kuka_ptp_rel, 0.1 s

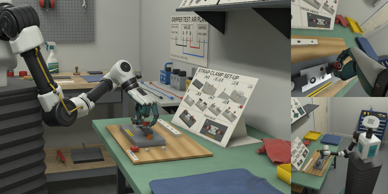R joints 11 12 101 -26 -104 71, 414 -394 95, 0 0 -100, 15 -99 0, 34, tips 15 22 125, 24 71 125, 6 71 125, -11 43 56, -22 42 51. Torso joints 437. Base. Camera -741 -1287 481, 77 60 -19, 61 -79 0

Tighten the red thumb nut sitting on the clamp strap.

PTP_REL {A1 -3.70, A2 4.10, A3 3.93, A4 7.39, A5 4.89, A6 -7.10}
GRIP(35.9)
SET_ring({ring_x 0.0, ring_y 0.0, ring_z 2.0})
SET_little({little_x 0.3, little_y -1.2, little_z 2.7})
